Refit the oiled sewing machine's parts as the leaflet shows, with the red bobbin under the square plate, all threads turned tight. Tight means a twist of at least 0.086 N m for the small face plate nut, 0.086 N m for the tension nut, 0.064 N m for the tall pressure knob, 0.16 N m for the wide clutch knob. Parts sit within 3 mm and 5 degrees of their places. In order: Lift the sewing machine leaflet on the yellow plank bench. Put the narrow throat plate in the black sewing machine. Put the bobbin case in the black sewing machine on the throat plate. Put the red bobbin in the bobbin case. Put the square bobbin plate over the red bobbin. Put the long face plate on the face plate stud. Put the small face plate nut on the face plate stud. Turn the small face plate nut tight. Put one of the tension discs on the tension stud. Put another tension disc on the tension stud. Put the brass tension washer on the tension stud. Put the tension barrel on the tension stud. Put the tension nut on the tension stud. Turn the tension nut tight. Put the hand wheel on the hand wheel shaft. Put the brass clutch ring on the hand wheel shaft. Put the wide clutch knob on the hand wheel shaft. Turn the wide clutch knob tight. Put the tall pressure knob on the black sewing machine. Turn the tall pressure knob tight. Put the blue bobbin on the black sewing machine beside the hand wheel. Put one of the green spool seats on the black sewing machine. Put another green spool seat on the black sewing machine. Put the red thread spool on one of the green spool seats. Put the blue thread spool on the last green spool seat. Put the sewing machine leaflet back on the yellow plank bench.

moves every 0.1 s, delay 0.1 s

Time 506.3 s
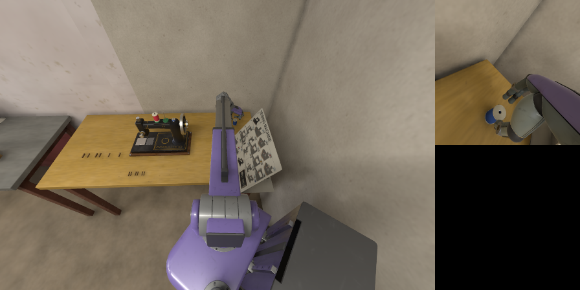C553 R537702469500600500598500519043t515519622i524576623m507577623r491531578l482532570e510647435 E445552

R499499500
hold
R499499499
R499499499
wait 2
R500507499
R500515499
R500518500
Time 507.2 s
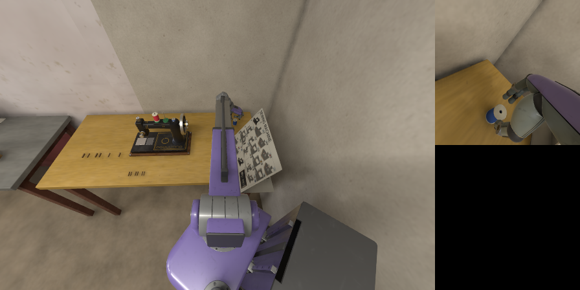C553 R536703469500600500598500519043t515519622i524576623m507577623r491531578l482532570e509648435 E445552

R500515500
R500509499
hold
hold
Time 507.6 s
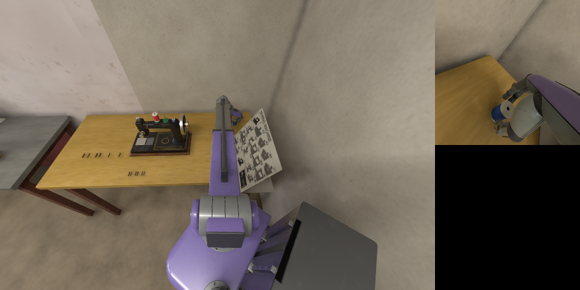C553 R536709469500600500598500519043t515519622i524576623m507577623r491531578l482532570e509653436 E445552

hold
Rt500504500i500495500m500496500
Rt500508500i500492500m500493500
Rt500511500i500490500m500490500
Rt500511500m500489500
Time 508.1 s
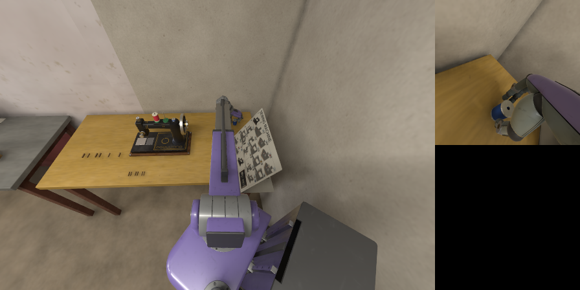C553 R536709469500600500598500519035t515522622i524572623m507573623r491531578l482532570e509654436 E445552

Rt500504500i500493500m500494500
Rt500502498i499496499m499499499
Rt501509497i499495499m499497498r500499497l501500499
Rt502516494i498493498m499494497r500499496l501499496
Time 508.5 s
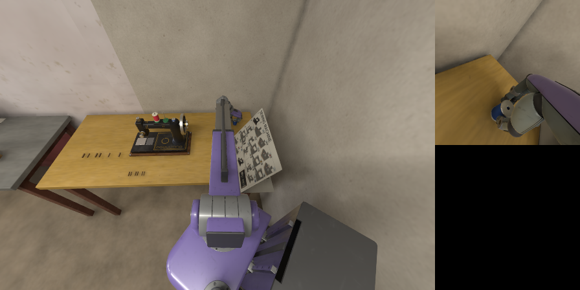C553 R536709469500600500598500519024t515527623i524566623m507566623r491531578l482532570e509653436 E445552

Rt502515495m500495498r500499496l502499496
Rt501511497i499494499m500496499r500499496l502499496
R500497499t501510497r500499496l502500496
R500494499r500499496l501499496
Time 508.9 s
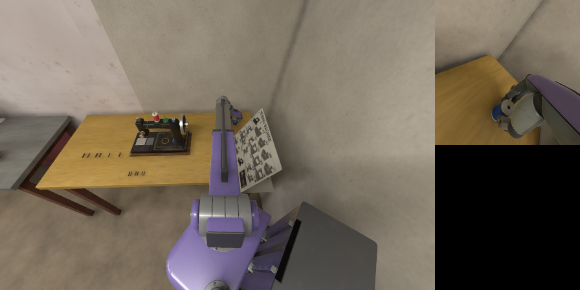C553 R536709469500600500598500519022t515529622i524566623m506566623r492530574l483531565e509654436 E445552

R500492500m500495498r500499496l501499496
R500490500r500499496l500500497
R500488499r500499496l500500498
R500487499r500499496l500500498
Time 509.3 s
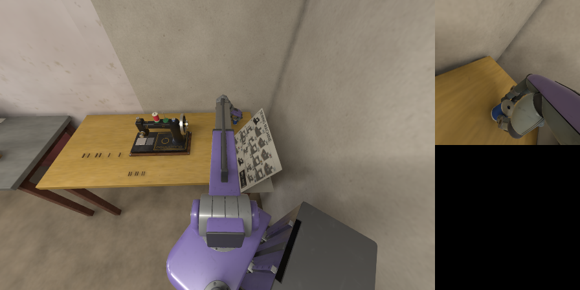C553 R536707469500600500598500519022t515529622i524566623m506566623r492529570l484530560e509652436 E445552

R499488499r500500496l500501498
R499491499
R500494499
Rt501512497r500500497
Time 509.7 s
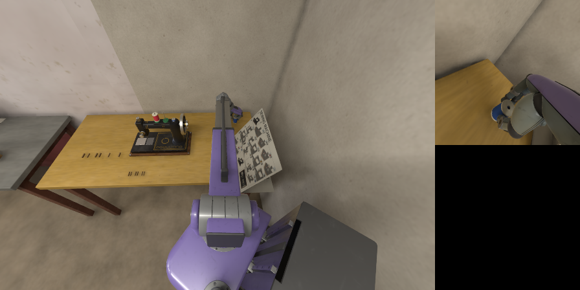C553 R536703469500600500598500519022t515528622i524566623m506566623r492528566l483531557e509648435 E445552

Ri499493498
hold
Rt501512496r500501498
R499494499
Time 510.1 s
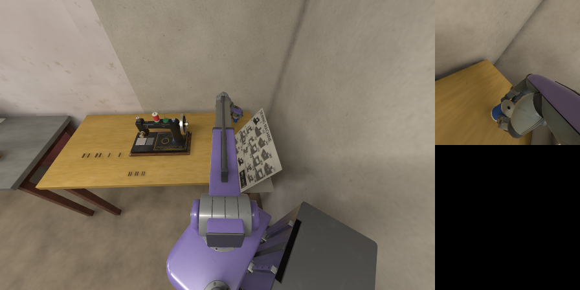C553 R536702469500600500598500519022t515529622i524565623m506566623r492528565l483531557e509647435 E445552

R497484499500499499500
R488472496499495500500
R474464490499489500500
R462461484498483501500
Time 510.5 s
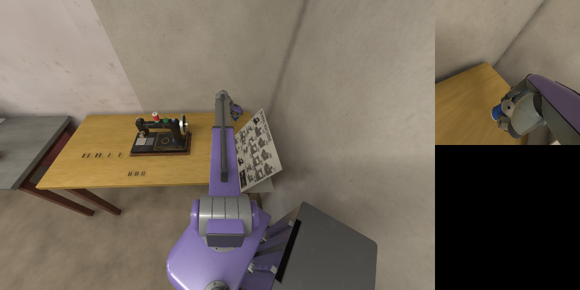C553 R535697469500600500598500522022t515529622i524566623m506566623r492529564l483531557e508643434 E445552

R453461480498480500500
R450463479497478500500t501513496i498492499m500494498
R448465479497477501500t501514496m500493498
R447464478498477502500
